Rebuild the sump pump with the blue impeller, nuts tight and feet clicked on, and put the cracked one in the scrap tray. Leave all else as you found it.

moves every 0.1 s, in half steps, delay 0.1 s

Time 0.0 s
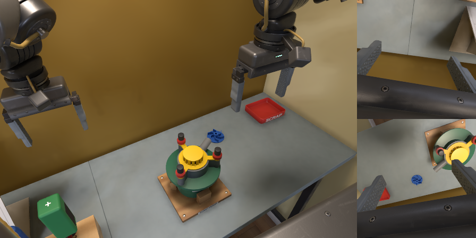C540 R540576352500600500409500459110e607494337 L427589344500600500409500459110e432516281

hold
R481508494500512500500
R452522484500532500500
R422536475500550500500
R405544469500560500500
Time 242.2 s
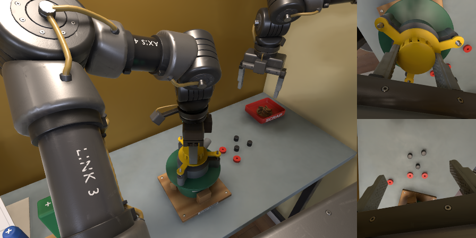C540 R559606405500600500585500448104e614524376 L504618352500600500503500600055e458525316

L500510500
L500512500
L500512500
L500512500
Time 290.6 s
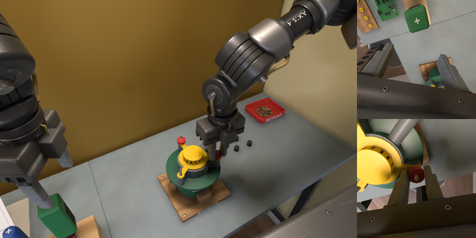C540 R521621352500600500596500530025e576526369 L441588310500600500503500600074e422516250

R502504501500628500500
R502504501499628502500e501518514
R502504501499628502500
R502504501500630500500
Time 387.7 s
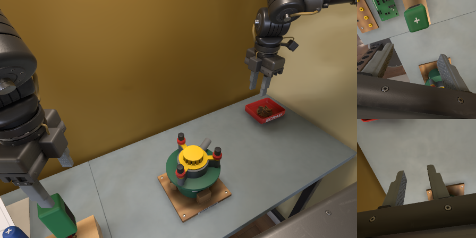C540 R559606405500600500547500412036e614524376 L441588310500600500503500600074e422517250

hold
hold
hold
hold
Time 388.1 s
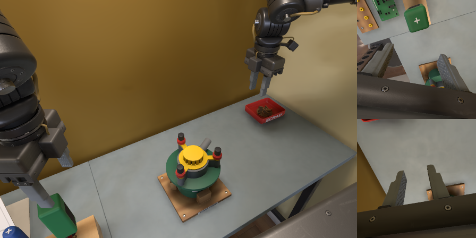C540 R559606405500600500547500412036e614524376 L441588310500600500503500600074e422517250

hold
hold
hold
hold
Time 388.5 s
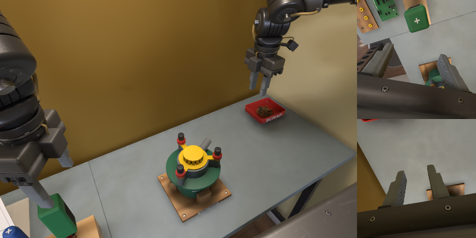C540 R559606405500600500547500412036e614524376 L441588310500600500503500600074e422517250

done
